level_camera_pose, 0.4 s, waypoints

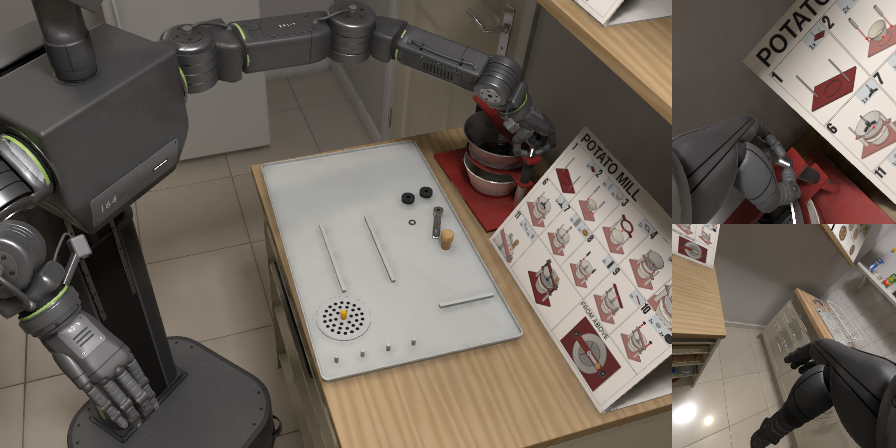R -254 694 429, 0 100 0, 84 0 -54, 81, tips 13 -10 103, 18 89 104, 3 90 105, -11 90 102, -24 88 86. L 394 845 1050, 0 100 0, -99 0 -16, 6, tips 14 -25 91, 15 -50 92, 5 -38 53, -9 -35 47, -18 -35 43. Base. Camera 1012, 0 70 71, 100 0 0
R437673357500600500584500446081t500500500i500500500m500500500r500500500l500500500 L599711513500600500401500484006t500500500i500500500m500500500r500500500l500500500 B500500500

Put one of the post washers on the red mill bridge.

L587706511500600500401500484011t500503500i499494500m500501506r500501503l500501503
